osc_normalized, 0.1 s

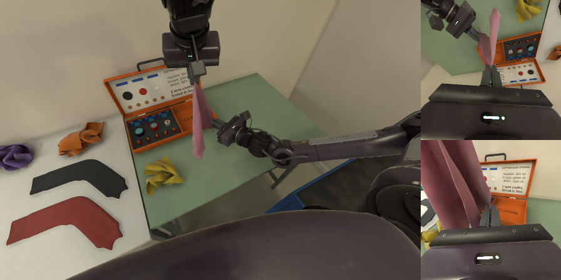R 527 -141 177, 82 54 -17, 55 -83 0, 2. L 498 -85 386, 34 -5 -94, 17 99 0, 2. Base. Head -16 54. Camera 125 -23 640, 56 -16 -82, -27 -96 0

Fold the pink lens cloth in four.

[0.000, 0.000, 0.000, 0.000, 0.000, 0.000, 0.99, 0.000, 0.000, 0.000, 0.000, 0.000, 0.000, 1.00, 0.000, 0.000, 0.000, 0.000, 0.000]
